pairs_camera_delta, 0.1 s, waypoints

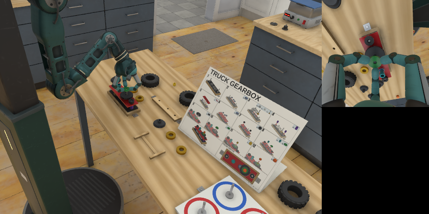R -158 -80 1266, -5 78 62, -96 -21 18, 27, tips 0 -23 136, 18 11 136, -19 11 136. Base. Camera 836, 5 -78 -63

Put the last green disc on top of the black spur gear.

position x=+0 y=+4 z=+3 rotation rx=-0.1 ry=+0.1 rz=+0.1 grip=-14 thumb thumb_x=+0 thumb_y=+4 thumb_z=-2 index index_x=-2 index_y=-4 index_z=-1 middle middle_x=+3 middle_y=-4 middle_z=-3 | base forward=+0 left=+0 turn_left=+0.0
